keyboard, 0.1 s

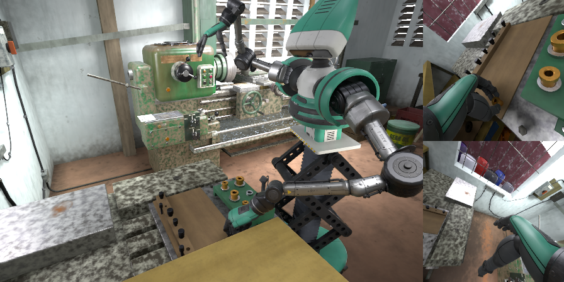R 4 97 1168, 0 100 0, -99 0 -11, 96, tips 15 -12 123, 21 106 124, 4 106 125, -13 107 122, -28 104 102. L 88 640 627, 0 100 -1, 100 0 -8, 14, tips 15 -32 124, 24 -61 125, 6 -61 125, -10 -40 61, -21 -40 55. Base. Camera 683, 0 42 91, 100 1 0

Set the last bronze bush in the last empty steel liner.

L> r7 w1 x13 ring 0 0 -1
